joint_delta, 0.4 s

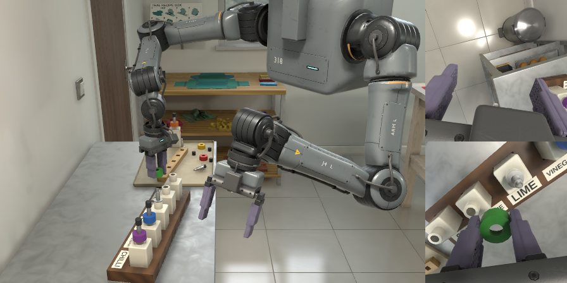R joints 79 51 -102 111 -73 -14 -141, 408 -255 1057, 1 0 -100, 94 33 1, 35. L joints 13 18 -24 118 41 -110 19, 490 220 1142, 33 1 -94, 50 -85 16, 94. Torso joints 639. Camera 967 874 1640, -52 -77 -36, -82 57 -1

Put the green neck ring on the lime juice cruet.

R537411452446530532486465 L500499501500500500499500
